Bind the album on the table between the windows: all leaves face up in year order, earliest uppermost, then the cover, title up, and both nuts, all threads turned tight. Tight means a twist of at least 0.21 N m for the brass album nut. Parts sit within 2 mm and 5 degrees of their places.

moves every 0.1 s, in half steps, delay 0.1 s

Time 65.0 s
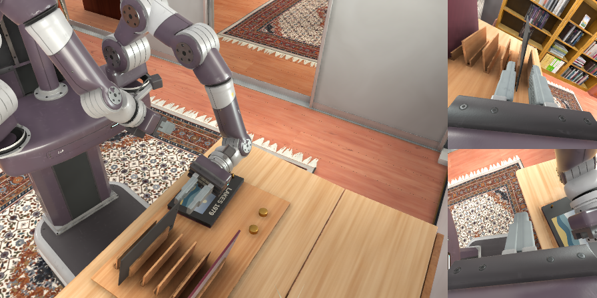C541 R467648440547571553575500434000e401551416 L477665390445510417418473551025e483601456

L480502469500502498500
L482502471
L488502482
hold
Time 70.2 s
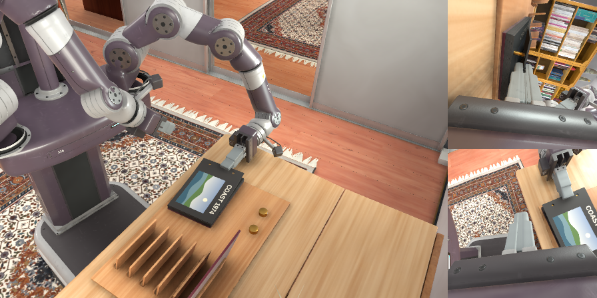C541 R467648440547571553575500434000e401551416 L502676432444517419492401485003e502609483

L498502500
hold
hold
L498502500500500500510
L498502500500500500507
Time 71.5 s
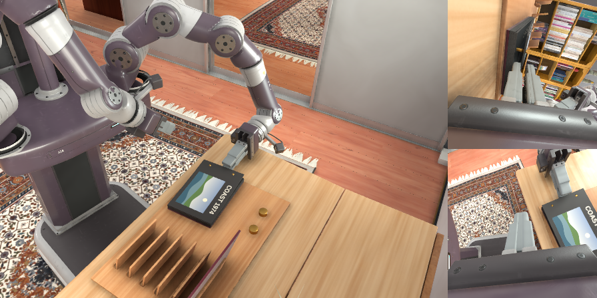C541 R467648440547571553575500434000e401551416 L504676436445519419491402483009e502608486

L493472495509502495500
L484482482
L487494480
L493500489
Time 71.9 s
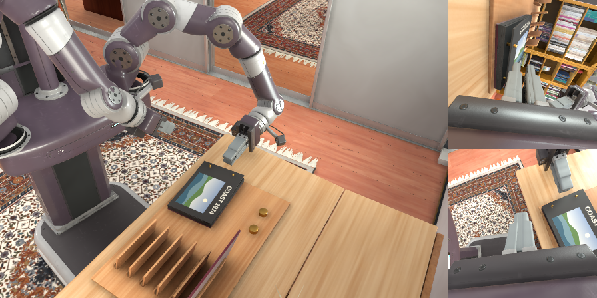C541 R467648440547571553575500434000e401551416 L503671435445524420488403478009e500601485

hold
hold
hold
L495508495
L493514491
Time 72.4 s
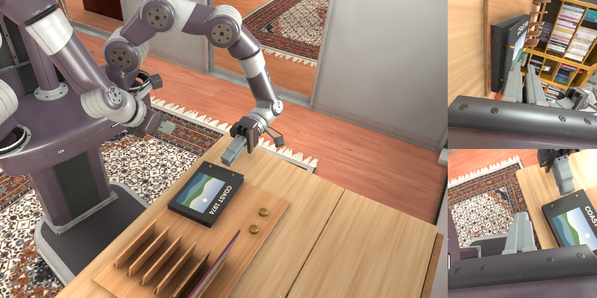C541 R467648440547571553575500434000e401551416 L502671434444524420489403479009e499600484

L493518491
L495516495
L497512495
L499508496500500498516
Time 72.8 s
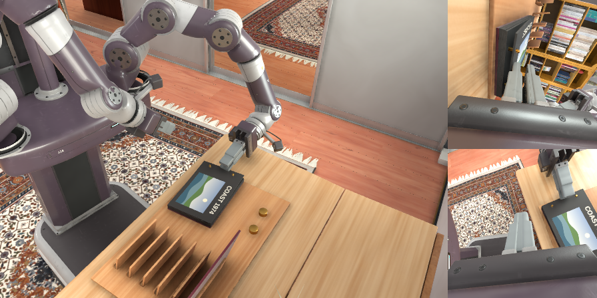C541 R467648440547571553575500434000e401551416 L501674432444524420489403479009e500603483

L501496490497500494500
L506484485491502489500
L511470475484504482500
L516458468479504475500
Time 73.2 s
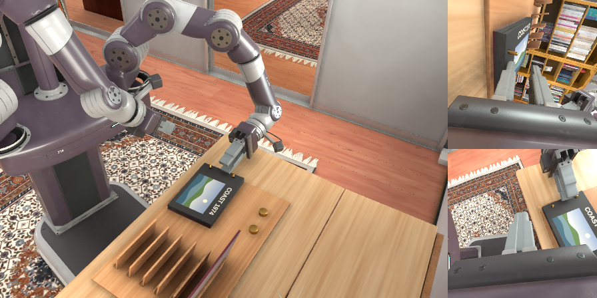C541 R467648440547571553575500434000e401551416 L502673430445524420484403482025e500602482

L517452464476504470500
L517452464476506470500
L517456462476506470500
L516460458474506470500
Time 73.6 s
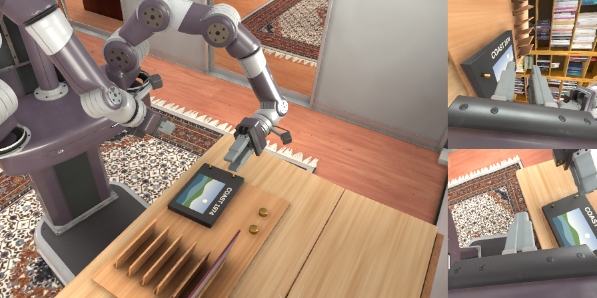C541 R467648440547571553575500434000e401551416 L506664423446522419465406498025e498597479

L515470450474506470500
L512482443476506470500
L511496437475504472500
L511504433475504472500
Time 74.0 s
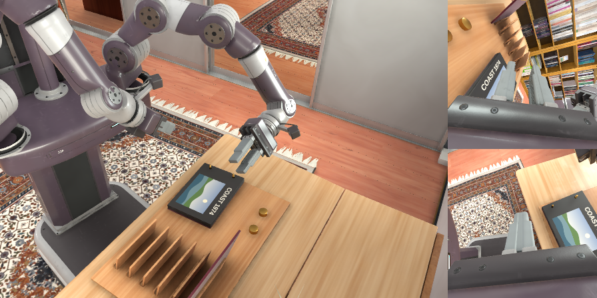C541 R467648440547571553575500434000e401551416 L509657413446519418446418516025e497596473

L509508431476504470500
L510506429476504470500
L508506428476504470500
L508508428476504470500
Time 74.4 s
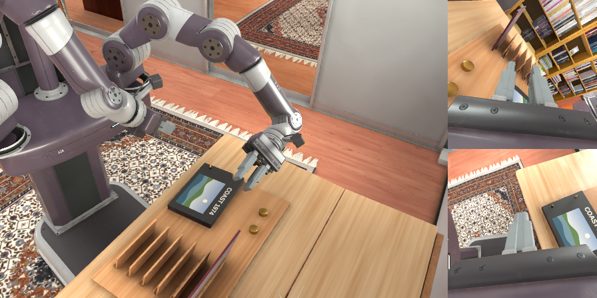C541 R467648440547571553575500434000e401551416 L512657398447516417431435532025e497603465

L508510428476504470500
L505512430476504470500
L494522428477504473500
L481534429481504477500
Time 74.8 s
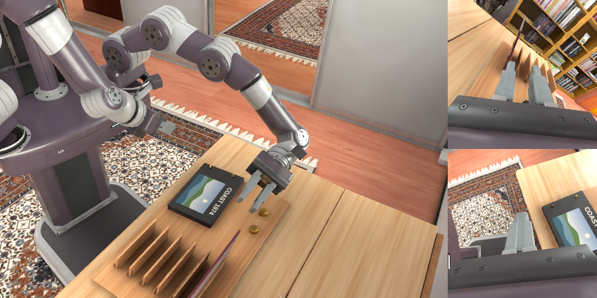C541 R467648440547571553575500434000e401551416 L514659383446513417421458545025e497612457

L476536442486502484500
L479528463491500491500
L488516482
L497508495
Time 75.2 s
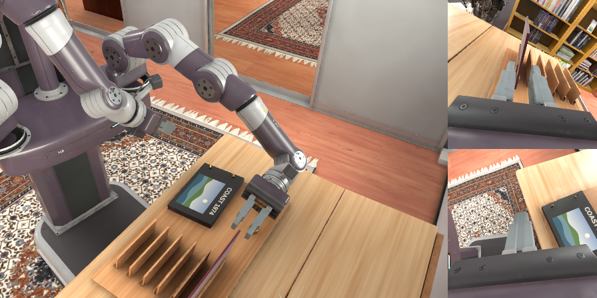C541 R467648440547571553575500434000e401551416 L510665371445510417418473551025e495621451

hold
hold
L490502485500500498500
L480502471
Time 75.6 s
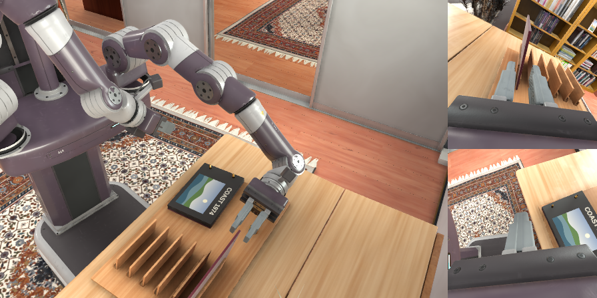C541 R467648440547571553575500434000e401551416 L509665371445510417418474551025e494622450

L475500464
L480500469
L487502480
L495502493498500498500
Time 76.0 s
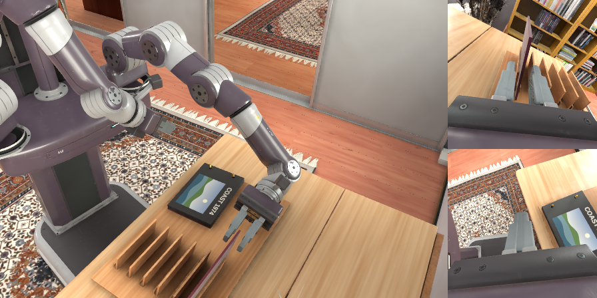C541 R467648440547571553575500434000e401551416 L505665364445511417418474551025e492622447

hold
L500500502500500500475
hold
hold
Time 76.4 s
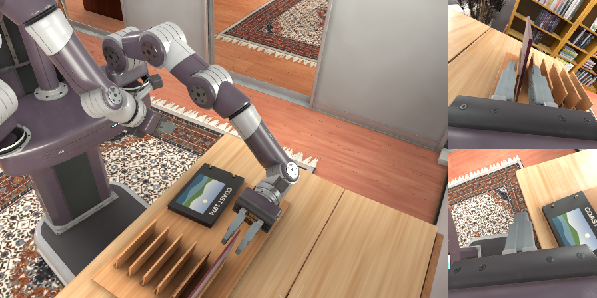C541 R467648440547571553575500434000e401551416 L505665363445511417418475551023e492622446

hold
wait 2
L507488507
L518472517
L534460535
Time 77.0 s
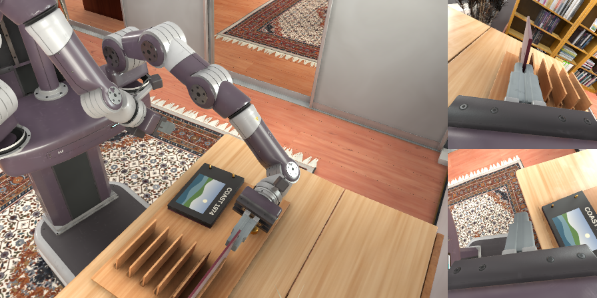C541 R467648440547571553575500434000e401551416 L505665364445511417418474551004e492622447

L547458555
L553468572
L555482582
L555490586
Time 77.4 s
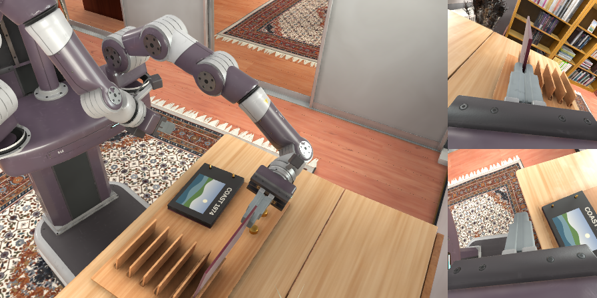C541 R467648440547571553575500434000e401551416 L514657375446511417418475551004e496616453

L557492586
L555492586
L551492586500500502500
L534498575503500508500
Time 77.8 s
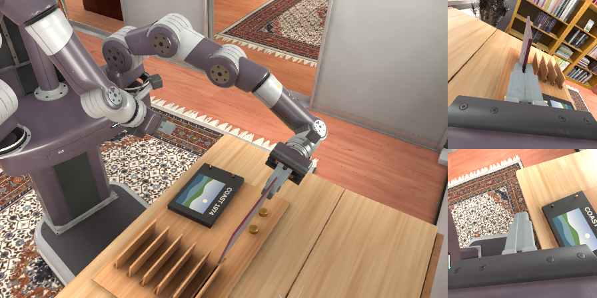C541 R467648440547571553575500434000e401551416 L526655393445511417418475551004e502617464

L514504562510500517500
L490510547515498526500
L473514535518498531500
L466516528520498531500
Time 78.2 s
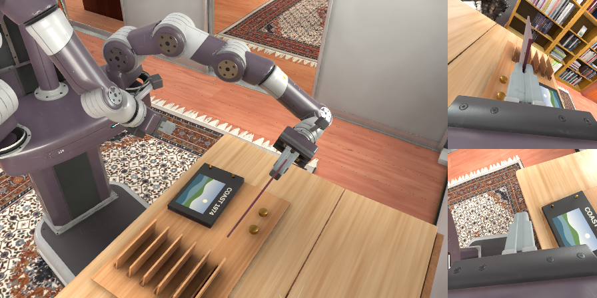C541 R467648440547571553575500434000e401551416 L530655407445510417421462548004e505617471

L466516528520498531500
L466516530520498533500
L466516528518500533500
L466516528518500531500
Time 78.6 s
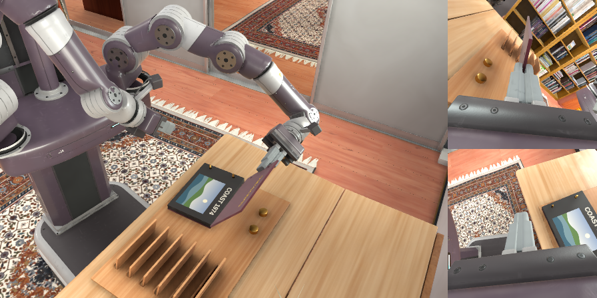C541 R467648440547571553575500434000e401551416 L524658413445509417432438539004e504612474

L468514528520498531500
L468514528520498531500
L468516528520498531500
L468516528520498533500
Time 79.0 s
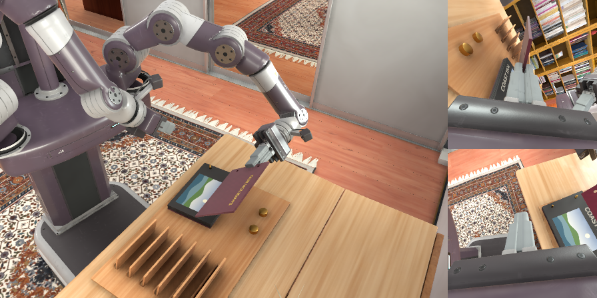C541 R467648440547571553575500434000e401551416 L517662419444508418448419528004e503610477

L468516528520498533500
L466516528518500531500
L466514528518498531500
L466516528520498531500
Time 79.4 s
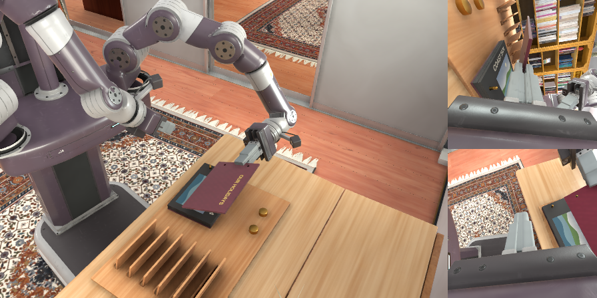C541 R467648440547571553575500434000e401551416 L510665424443507418468406514004e502609479

L468516528520498531500
L470516524518498529500
L473520523517500524500
L482528514514500514500
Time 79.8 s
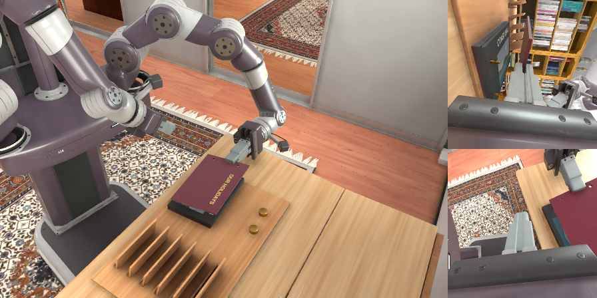C541 R467648440547571553575500434000e401551416 L504668430444506417490401500004e502608483

L493532505512500504500
L498522502506500499500
hold
hold
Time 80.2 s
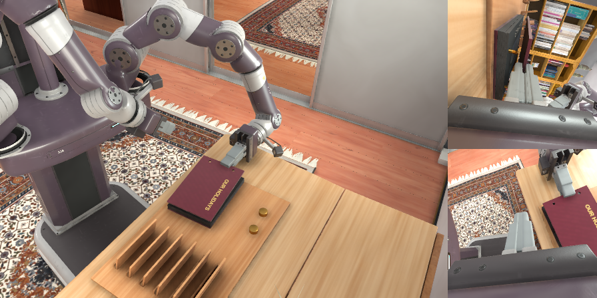C541 R467648440547571553575500434000e401551416 L502674432443510418496400491004e502610484

hold
R502510486498502502500 L498506500
R509520467495506503500 L498512500500500500510
R517534446495508505500 L498510500500500500506
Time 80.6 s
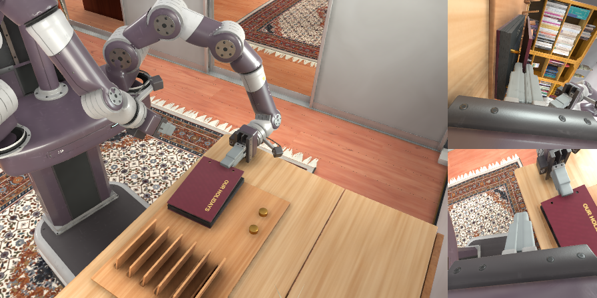C541 R467649438547572552574500433000e402551415 L502675432444510418495400491009e502610484

R524542431493510507500
R525548419491512509500 L498502500502500498500
R526550415491514509500 L498504500505500497500
R526552413491514509500 L498504500507500495500
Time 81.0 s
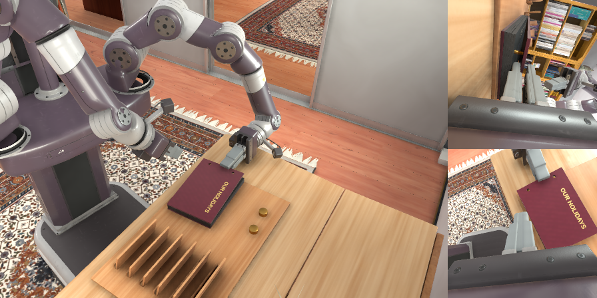C541 R473658424546577545569501428000e409556409 L502675432444511418495401490010e502611484

R526554415491512509500 L498502500507500495500
R524558427491512507500
R518560442493510505500 L498502502
R509554467495506503500
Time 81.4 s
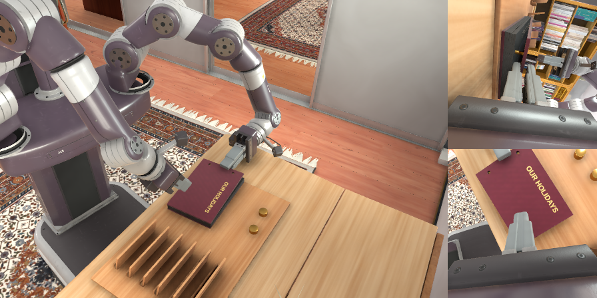C541 R479669408544582537563501422000e417564401 L502676432444515419492401487010e501609483

R502542488
R498524498
R498508500
hold
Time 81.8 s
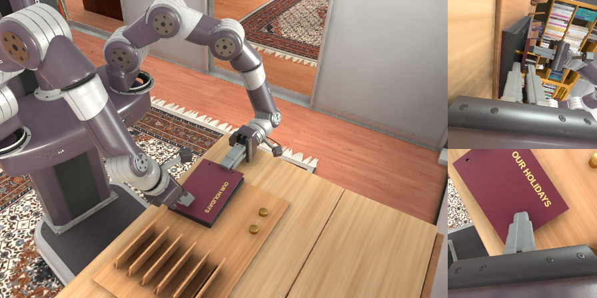C541 R480676405544583535562501421000e421570398 L502676432444515419492401487010e501609484

hold
R498508502
R500514502
R498516502
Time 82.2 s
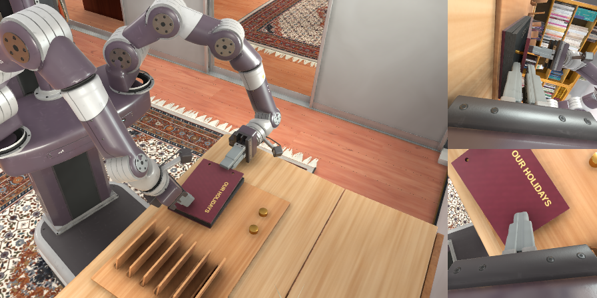C541 R480677405544583535562500421000e421570398 L502676432444515419492401487010e501609484

R498512502
L503500506
L508500515
L515500526
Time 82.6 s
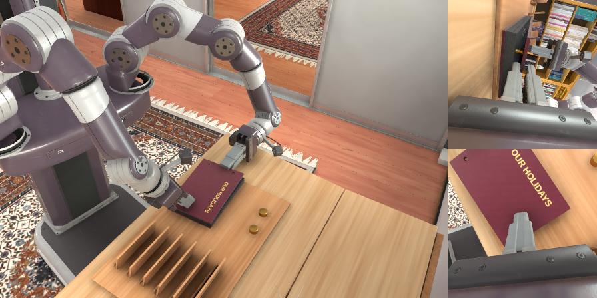C541 R480678405544582535562500421000e422571397 L502676433444515419492401487010e502609484

L516496530502500498500
L507478519509500495500
L500462502515496492500
L499454492519486493500
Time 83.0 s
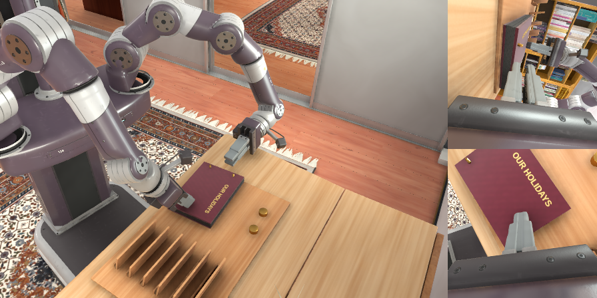C541 R480678405544583535562500421000e422571397 L504673438445520419490402483010e502606487

L508454489517474494500
L512454487515468496500
L514456488513468496500
L514456490513468496500
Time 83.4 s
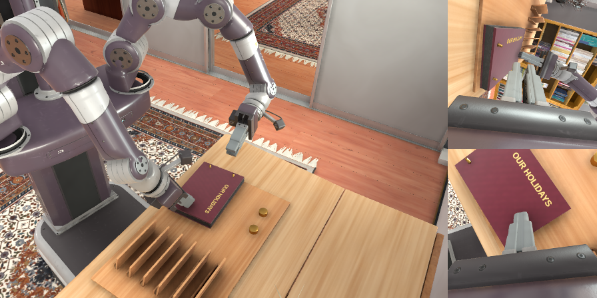C541 R480678405544582535562500421000e422571397 L506663435462532413491405469010e494589488

L511458491513470496500
L509468495510476497500
L505480497506484499500
L502490498
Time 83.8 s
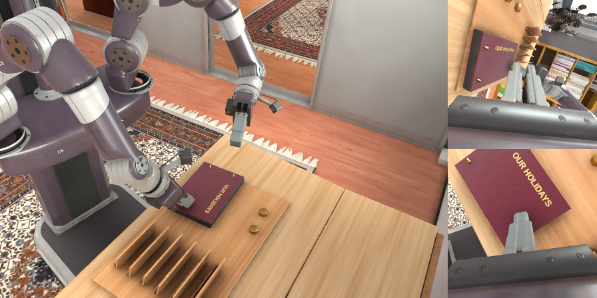C541 R480678405544582535562500421000e422571397 L509655434481540410496408460010e485576488

hold
L498502500500500500500
L498502500
hold
L502504498502498500500
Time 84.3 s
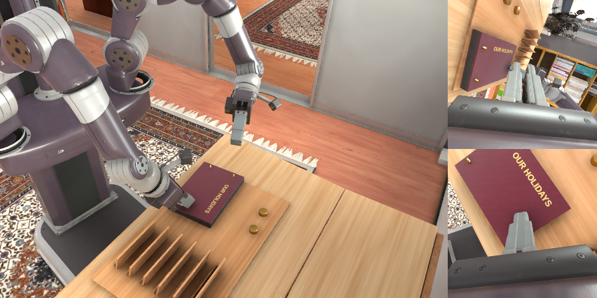C541 R480678405544583535562500421000e422571397 L509654434483541410497409459010e483574488

L513510494507490505500
L528516490513480512500
L544524486518468519500
L560530486523454525500
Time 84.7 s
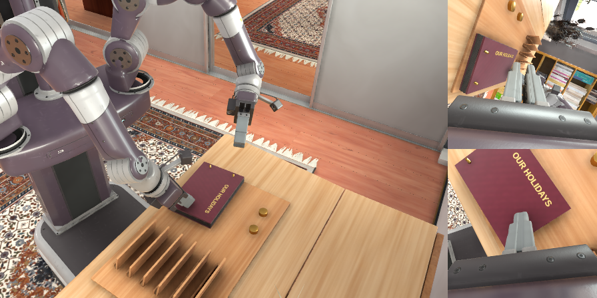C541 R480678405544583535562500421000e422571397 L512656433487544411504411455010e483574487

L574532488526442534500
L584534491525428540500
L589536496522414543500
L590534504520402547500
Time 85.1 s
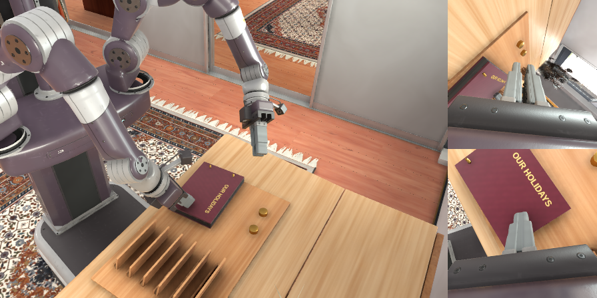C541 R480678405544583535562500421000e422571397 L527662430509558419543424451010e484574483

L587530516516392549500
L577528525509382550500
L562524535503372549500
L545520538496366544500
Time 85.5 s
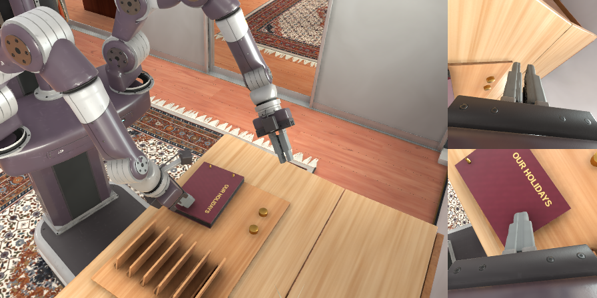C541 R480678405544583535562500421000e422571397 L545669433538574444588453497010e484572476

L530510528489358539500
L514500502479356536500e482500451
Re496498501 L492496469469362534500e490498442
L470498439465372532500e490500440
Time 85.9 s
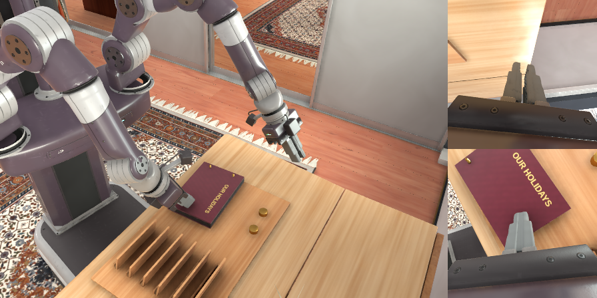C541 R480678405544583535562500421000e422571397 L553671438550585482557483580010e482572467

Re496498501 L448500420465388532500e487500444
L431498410465404534500
L424498409469418534500
L421498413473432533500
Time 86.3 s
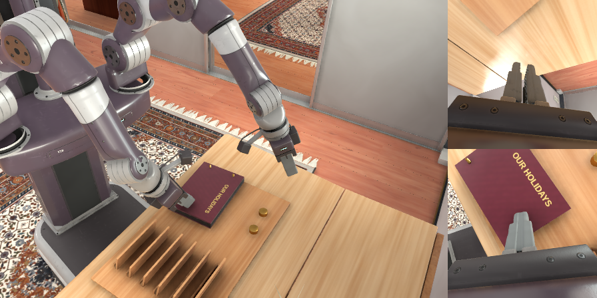C541 R480678405544582535562500421000e422571398 L543670422536593497478512597010e481573455

L428496424480446530500
L441496442485460524500
L459498460490474517500
L479500479495488509500
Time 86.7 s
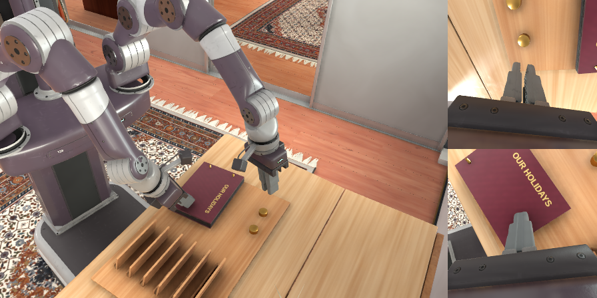C541 R480678405544582535562500421000e422572398 L529669406517598493438516577010e478574449

hold
hold
hold
hold
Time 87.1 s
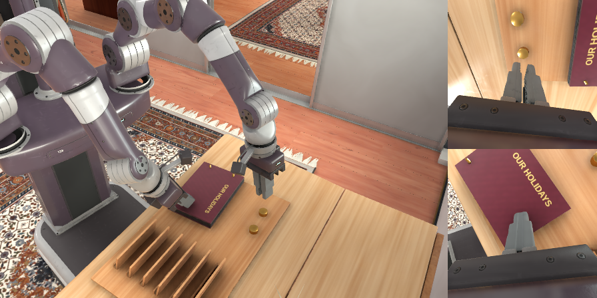C541 R480678405544582535562500421000e422572398 L526669403514599492433515573010e477575447

hold
hold
hold
L500502502
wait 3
L498504500500492502525
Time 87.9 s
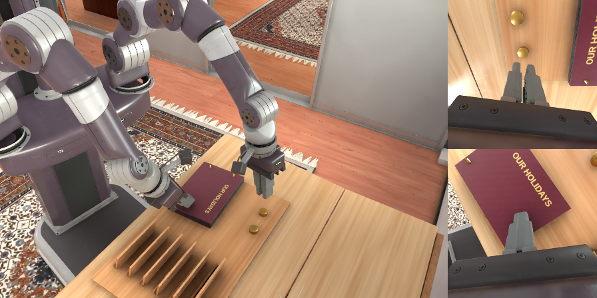C541 R480678405544582535562500421000e422572398 L526669404514599492433515573010e477575448

L498506500499484504500
L498510498501474504500
L501514496501468504500
L499516496501464506500
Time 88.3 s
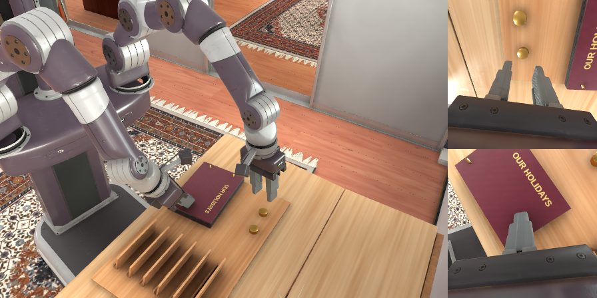C541 R480678405544582535562500421000e422572398 L526670403512599493425514565035e478576447

L499516496499462506500
L499514496501462506500
L499514496501462506500
L499514496501462506500
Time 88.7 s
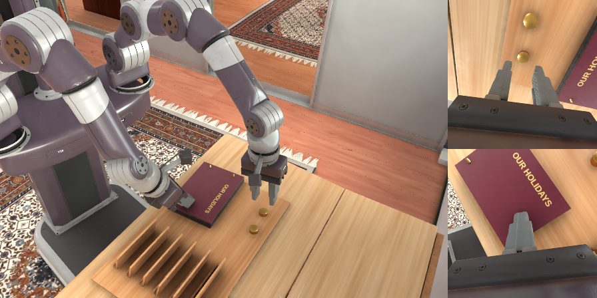C541 R480678405544582535562500421000e422571398 L526673403509600497410509543035e480580445

L498516498501462506500
L501516496499464506500
L501516496499464506500
L499514496501464506500
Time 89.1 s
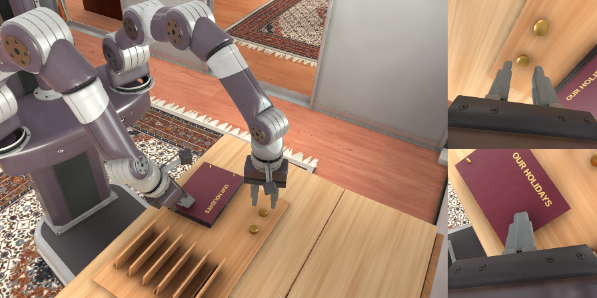C541 R480678405544582535562500421000e422571398 L526676402504600499401504516035e482584443

L499514496501468506500
L498526498499480504500
L498534500500490502500
L498532500
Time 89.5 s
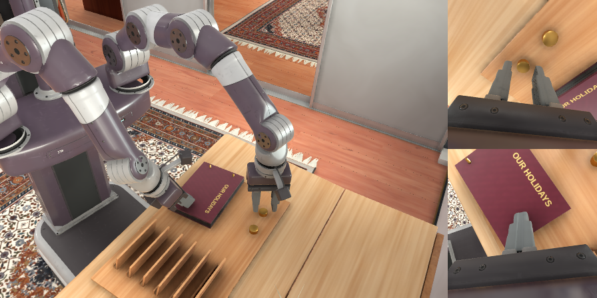C541 R480678405544582535562500421000e422571398 L526679401500600500400500494035e484588442

L500522500
L500512500
hold
hold
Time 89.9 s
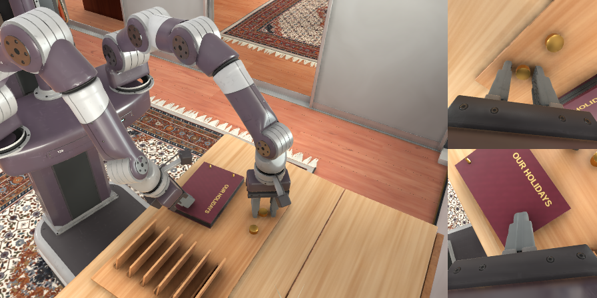C541 R480678405545582535562500421000e422572398 L526684401500600500400500493035e485591441

hold
L498500500
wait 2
L500500502500500500465
hold
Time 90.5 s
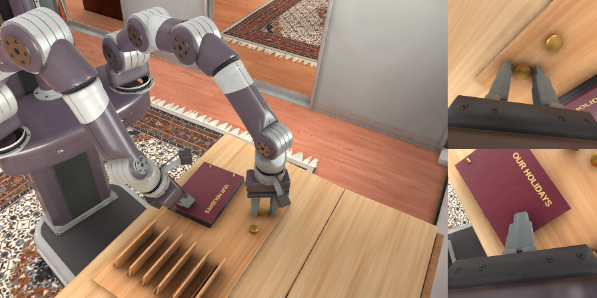C541 R480678405544582535562500421000e422571398 L526684401500600500400500493035e484591441

hold
hold
L498498500
L498484502498496498500
L495464505498494498500
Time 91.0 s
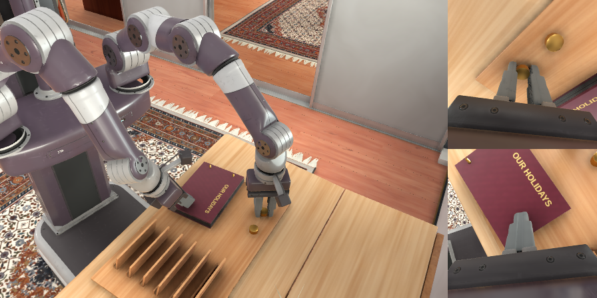C541 R480678405544582535562500421000e422571398 L526683401500600500400500493021e484590441

L490438515497488495500
L485422524497480495500
L472440543498472498500
L459470561502466500500
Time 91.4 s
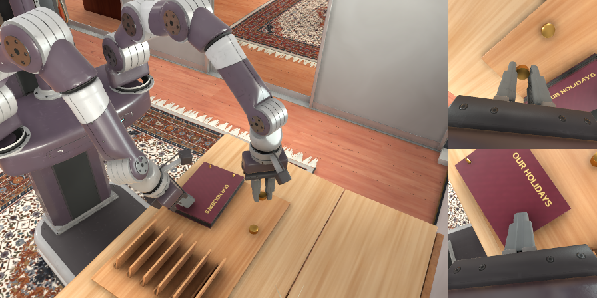C541 R480678405544582535562500421000e422571398 L524670404504600497402503481021e480579445

L452492570504462503500
L450500572503462505500
L450506570503462506500
L453506566501464504500
